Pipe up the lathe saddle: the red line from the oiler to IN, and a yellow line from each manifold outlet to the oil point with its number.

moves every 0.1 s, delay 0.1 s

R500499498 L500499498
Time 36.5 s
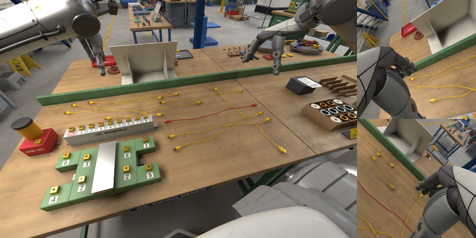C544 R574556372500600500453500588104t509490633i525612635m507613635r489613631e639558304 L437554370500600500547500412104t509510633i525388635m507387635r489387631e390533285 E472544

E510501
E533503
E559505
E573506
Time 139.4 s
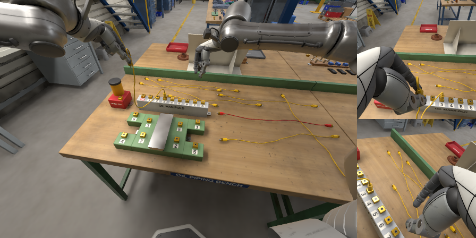C546 R527578394486598488467507594013t515530634i517571636m507546580r489543571e615529323 L460555370550586513525500403001t516462634i517438636m507451568r489453560e376502277 E491546

R537495488504509485500 L505553499t501482494i503519493e497533521
R537495487504510485500 L506553498t501482494e497537521
R536495488504510486500 L506553498t501482494e498539521
R536496488503509486500 L506552498t501482494e498540519
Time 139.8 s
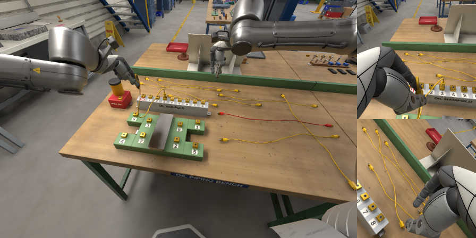C546 R544576389506600495482505598013t515530634i517571636m507547580r489543571e621524316 L462579370549586513525500403001t516462635i517438636m507451568r489453560e374515285 E491546

R535496488503509486500 L505551499t502481493e501541518
R534497489503509486500 L505548499t502481493e502540516
R527497492503507489500 L504538498t502481493e501532511
R517498494502504493500 L502524498t502481493
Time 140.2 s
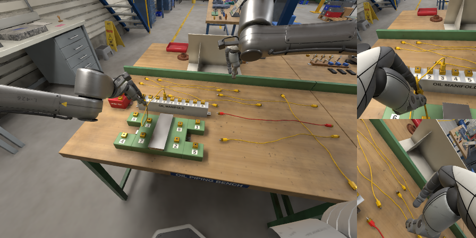C546 R560575385524597499497502600013t515530634i517571636m507547580r489543571e625522311 L465601370550586513525500403001t517462634i517437636m507451568r489453560e374532292 E491546

R508499496500502496500 L501512499t502481493
R503499498500501498500 Lt502481493
R500499499 Lt502481493
L499499499t502481493
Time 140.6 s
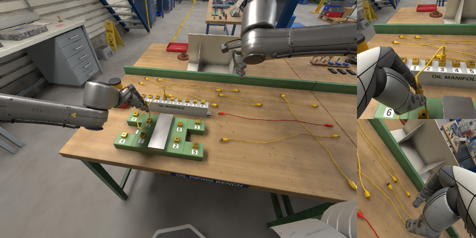C546 R565574384531595500501500600013t515530634i517571636m507547580r489543571e626521310 L465608370550586513525500403001t517462634i517437636m507451568r489453560e374538294 E491546

Lt502481493
Lt502481493
Lt502481493
R499499499 Lt502481493
Lt502481493
L499499499t502481493
Lt502481493
Lt502481493
L500500498t502481493
L502504494499500502500t502481493
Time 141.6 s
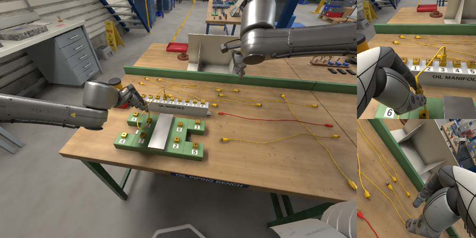C546 R565574384531595499501500600013t515530634i517571636m507547580r489543571e626521310 L465608370550586513525500403001t517462634i517437636m507451568r489453560e374538294 E491546

L504508491499500503500t502481493
L505509490499500503500t502481493
L505509490499500503500t502481493
L503508493t502481493
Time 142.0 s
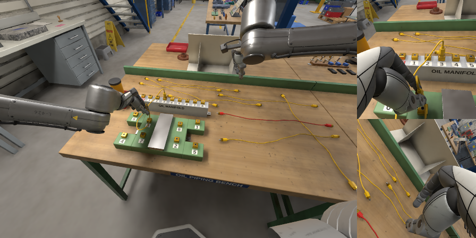C546 R565574384531595499501500600013t515530634i517571636m507547580r489543571e626521310 L466611367547588512525500403001t517462634i517437636m507451568r489453560e375539295 E491546

L500507497t502481493
L499506499t502481493
L500505499t502481493
L500504499t502481493
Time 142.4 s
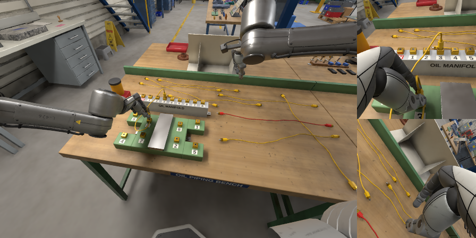C546 R565574384531595499501500600013t515530634i517571636m507547580r489543571e626521310 L467615365545588511525500403001t517462634i517437636m507451568r489453560e376541296 E491546

L500504499t502481494
Lt502478492i504524490
R499500499 Lt503474490i505527488
Lt503471487i503531485
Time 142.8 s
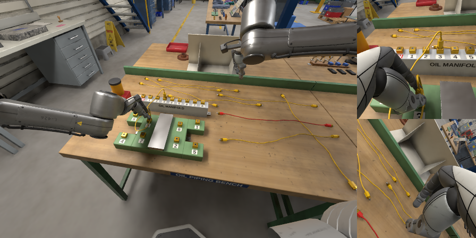C546 R565574384531595500501500600013t515530634i517571636m507547580r489543571e626521311 L467616366545588512525500403001t517461634i519437636m507451568r489453560e375543297 E491546

Lt504467485i501533482
Lt505463482i505537479
Lt505463482i506538479
L499502498t506462481
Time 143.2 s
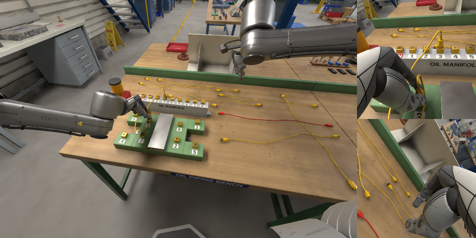C546 R565574384531595499501500600013t515530634i517571636m507547580r489543571e626521311 L467616366545588512525500403000t517461634i518438636m507451568r489453560e376543297 E491546

L499504498t506462481i507537479
L499507498t505462481
L500508498t505463481
L500510498t505463481e504504504
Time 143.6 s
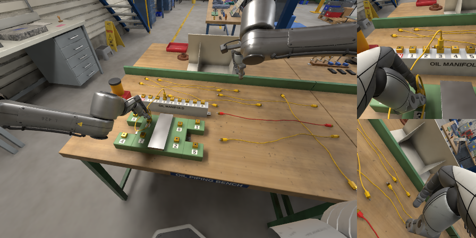C546 R565574384531595500501500600013t515530634i517571636m507547580r489543571e626521311 L467617366546588512525500403000t517461634i518438636m507451568r489453560e375544297 E491546

L499512498499500501500t505463481
L499512498t505463482
L499510499t505463482
Lt505463482
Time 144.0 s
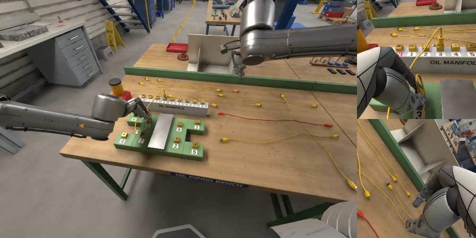C546 R565575384531595500501500600013t515530634i517571636m507547580r489543571e625522311 L467618366545588512525501403000t517461634i518438636m507451568r489453560e376544298 E491546

Lt505463482
Lt505463482
L499508498t505463482
L500505498t505463482
L500502498t505463482
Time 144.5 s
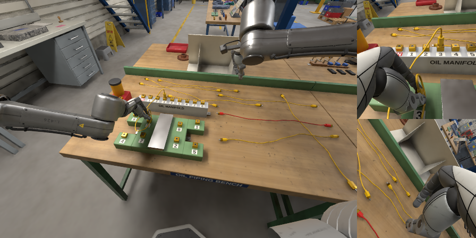C545 R565575384531595500501500600013t515530634i517571636m507547580r489543571e625522311 L467618366545588512525501403000t517461634i518438636m507451568r489453560e376544298 E491546

L500500498t505463482
L500500498t503473489i505528487
Lt501492497i501508497
L500501498t500500499i500499500
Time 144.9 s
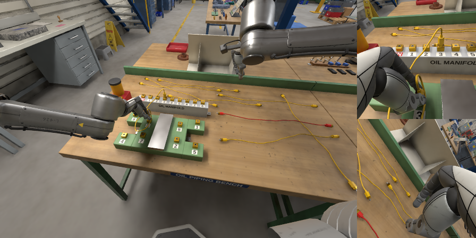C546 R565575384531595499501500600013t515530634i517571636m507547580r489543571e626522311 L467618366545589512525500403000t517461634i517438636m507451568r489453560e376543297 E491546

Lt500500499
Lt500501500
Li500500499
L499499499t500503500i500498499
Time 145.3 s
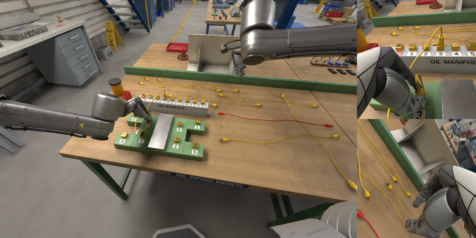C546 R565574384531595499501500600013t515530634i517571636m507547580r489543571e626521310 L467618366545589511525500403004t516463634i517435636m507451568r489453560e376543297 E491546

L498496498t499506500i499494499m500500502r500502504
L495491497t499506500i499492499m500502507r500503507
L491483496i499496500m500501505r500503507
L487477496t500501500m500501507r500501506
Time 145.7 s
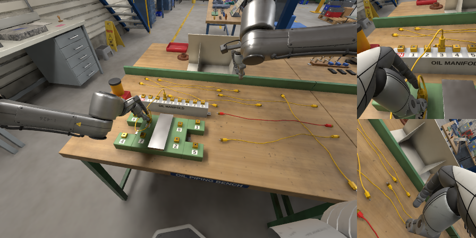C546 R565574384531595499501500600013t515530634i517571636m507547580r489543571e626521310 L466616365545589511525500403012t515469634i517429635m507453572r489456565e375542296 E491546

L482473496500500501500m500500506r500501504e493475486
L477470495499500503500r500500503
L472467495498499505500
L468465495498499507500m499500502r500500501
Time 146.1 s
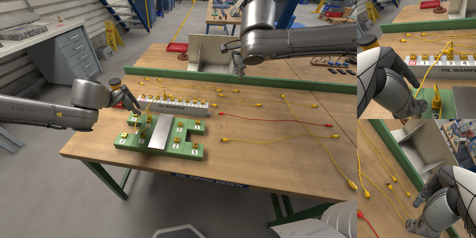C546 R565574384531595499501500600013t515530634i517571636m507547580r489543571e626521310 L457604363542590511525500403013t515470634i516429635m507453579r489457570e371532289 E491546

L465464494497499509500
L463464494497499510500m500500501e498462474
L462468494497499511500e500466476
L460473494496499513500
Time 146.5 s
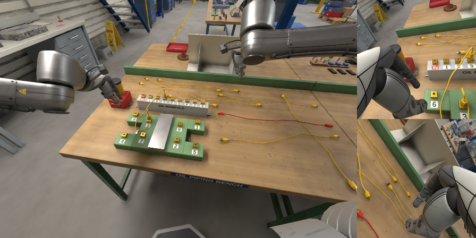C546 R565574384531595499501500600013t515530634i517571636m507547580r489543571e626521311 L441589361531595508527500404013t515470634i516429635m507453580r489457571e368516277 E491546

L458479494495499515500
L457484495495499517500
L455486495495498518500e504485491
L455488495494498519500
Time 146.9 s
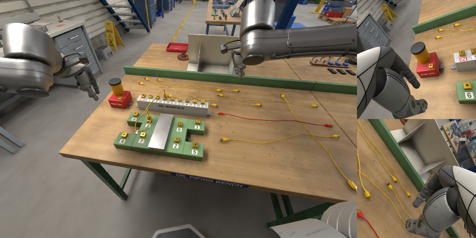C546 R565574384531595499501500600013t515530634i517571636m507547580r489543571e626522311 L422581359509600502529499404013t515470634i516429635m507453580r489457571e367507268 E491546

L457489494494498519500
L459490494495498518500
L462490495496498516500
L466492496496499514500e504494500
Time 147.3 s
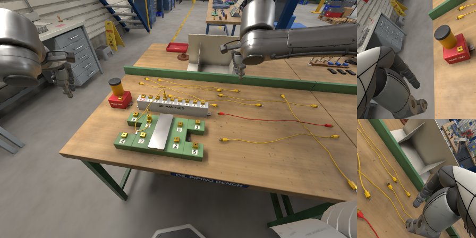C546 R565574384531595499501500600013t515530634i517571636m507547580r489543571e626522311 L403577356484599494532500405013t515470634i516429635m507453580r489457571e368503264 E491546

L475494497496499511500e504495502
L486495498498499507500e503498503
L494497499
L498499499500500502500
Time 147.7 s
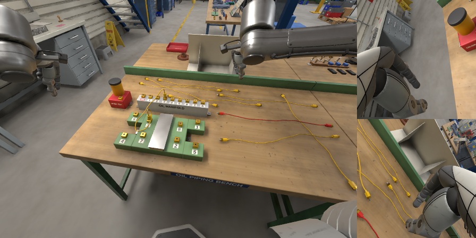C546 R565574384531595499501500600013t515530634i517571636m507547580r489543571e626521311 L393574355472595490533500406013t515470634i516429635m507453580r489457571e368501263 E491546

hold
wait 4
L501499499
hold
hold
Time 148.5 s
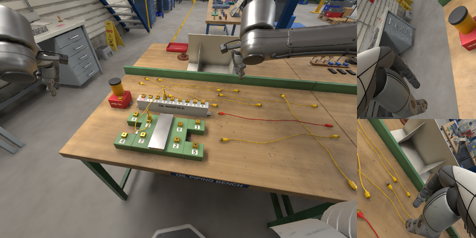C546 R565574384531595499501500600013t515530634i517571636m507547580r489543571e626521311 L393574355471595490533500406013t515470634i516429635m507453580r489457571e368501263 E491546

hold
B498496496
B492487484
B483475469
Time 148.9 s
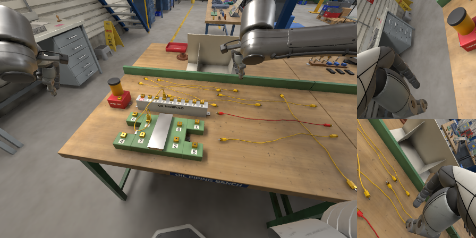C546 R565574384531595499501500600013t515530634i517571636m507547580r489543571e626521311 L393575355471595490533500406013t515470634i516429635m507453580r489457571e369501262 E491546

B475464455
B469456445
B466452440
B467453441
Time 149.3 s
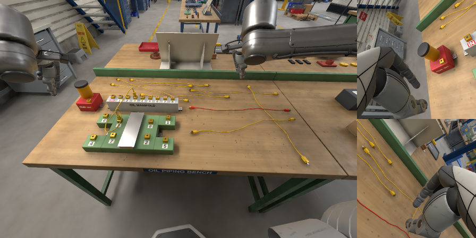C546 R566574383531595499501500600013t515530634i517571636m507547580r489543571e621521313 L394574355470595490533500406013t515470634i516429635m507453580r489457571e364501261 E491546

B470457445
B475464454
B482474467
B491487483
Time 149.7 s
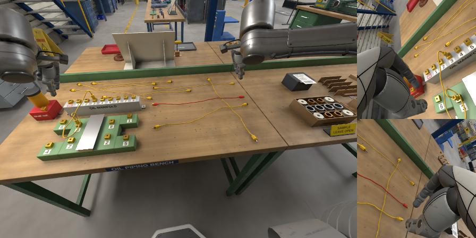C546 R564574384530595500501500600013t515530634i517571636m507547580r489543571e621521313 L392574356470595490533500406013t515470634i516429635m507453580r489457571e365501262 E491546

hold
hold
hold
hold
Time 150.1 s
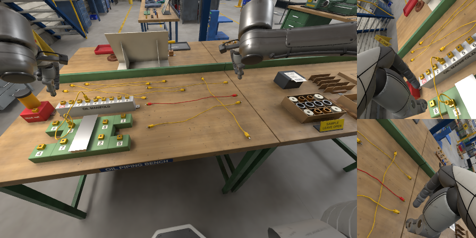C546 R564574384531595499501500600013t515530634i517571636m507547580r489543571e626521311 L393575356471595489533500406013t515470634i516429635m507453580r489457571e369501263 E491546

hold
hold
hold
hold
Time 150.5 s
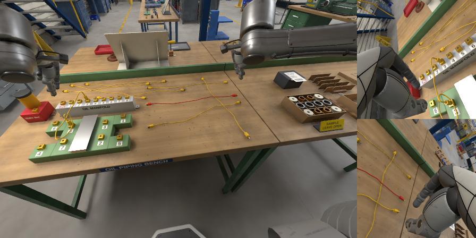C546 R565574384531595500501500600013t515530634i517571636m507547580r489543571e625521311 L393574355470595490533500406013t515470634i516429635m507453580r489457571e368501263 E491546

R500501501500499498500t500498500i500502500 Lt500502500i500498500
R503504503501498496500
R505508506501497494500 L502498499
R507512509502496491500 Lt500501500
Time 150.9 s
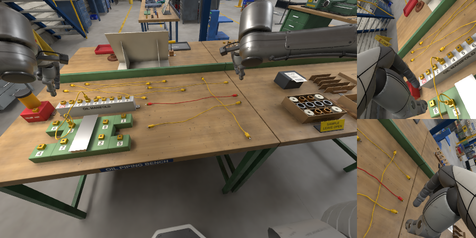C546 R566576385535594501499500600016t515528634i517573636m507547581r489543571e626522311 L393574355471595490533500406015t515471634i517427635m507453580r489457571e369501263 E491546

R509516513503494488500 L501499500
R510519516503493486500 L501500500
R511520517503493485500 L501500500
R512522518503492484500 L501500500
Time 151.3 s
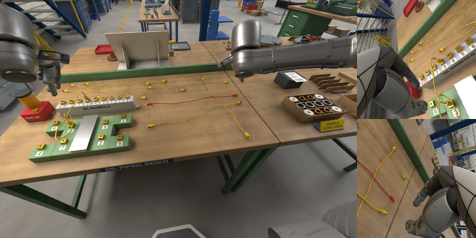C546 R570583392551586508490497599016t515528634i517573636m507547581r489543571e623526315 L394574356471595490533500406016t515472634i517427635m507453580r489457571e369501264 E491546

R512523518503492484500 L501499500
R512523518503492484500 L501499500
R512523518503491484500e491513511 L502499500500501500500
R513524518503491484500 L502500500
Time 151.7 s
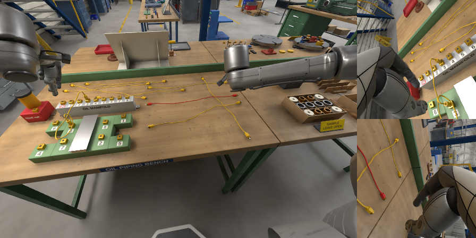C546 R576592401569571518477498597016t515528634i517573636m507547581r489543571e620532320 L394574356471595490533500406016t515472634i517427635m507453580r489457571e369501264 E491546

R513526516503493486500 L501500500
R513530514503494488500 L501499500
R513531511502495491500 L501499500
R512532508502497494500e495517506
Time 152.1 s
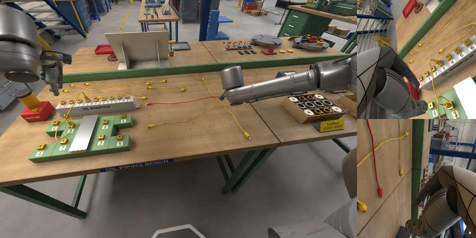C546 R582604409579555527467500595016t515528634i517573636m507547581r489543571e618539323 L395575357471595490532500405016t515472634i517427635m507453580r489457571e369501265 E491546

R510531505
R508527502
R506520500500499500500
R504512500
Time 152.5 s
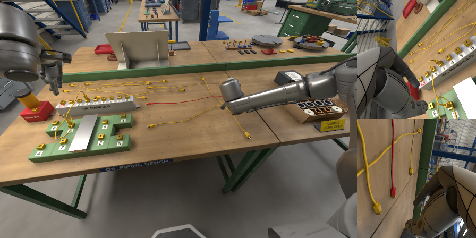C546 R586616411581551529466500594016t515528634i517573636m507547581r489543571e617546325 L395574357471595490532500405016t515472634i517427635m507453580r489457571e369501265 E491546

R502505500
hold
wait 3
R501499499
hold
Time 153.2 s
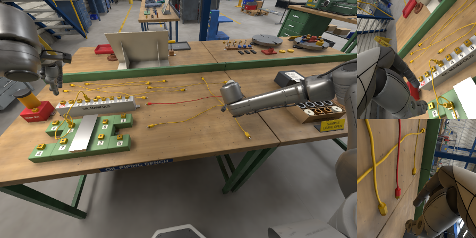C546 R587619411581551530465500594016t515528634i517573636m507547581r489543571e617548325 L395574357471595490532500405016t515472634i517427635m507453580r489457571e369501265 E491546

R501498498
hold
R500499499
hold
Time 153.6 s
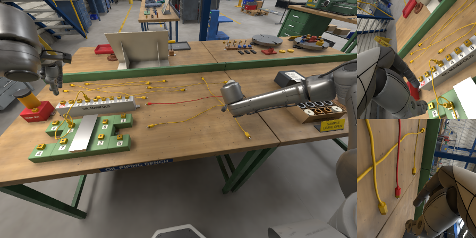C546 R587619411580551530465500594016t515528634i517573636m507547581r489543571e617548325 L395574357471595490532500405016t515472634i517427635m507453580r489457571e369501265 E491546

R502505499t500502501i499498500
R504516499t500506499i500493498m500500499r500500499
R505527499t500501500i500499500r500501500
R505533499t500501500i500500501r500500501e493520505
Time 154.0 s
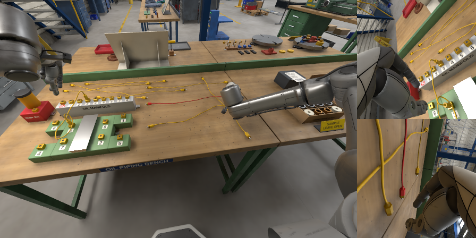C546 R588624411581551530465500594010t515531634i516569635m507547580r489543571e617550325 L395574357471595490532500405016t515472634i517427635m507453580r489457571e369501265 E491546

R503529499t500499501i500502501m500500501r500500501e492516505
R501519499500500501500
R500510498
R500504498
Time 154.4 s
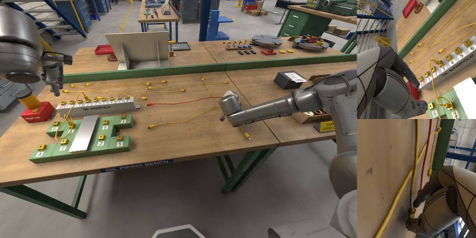C546 R589636411580552530465500594012t515531635i516571636m507547580r489543572e615558326 L395575357470595490532500405016t515472634i517427635m507453580r489457571e369501265 E491546

R501502498500500500500
hold
Ri500499500
Rt501505500i501495500
Rt501506500i501494500
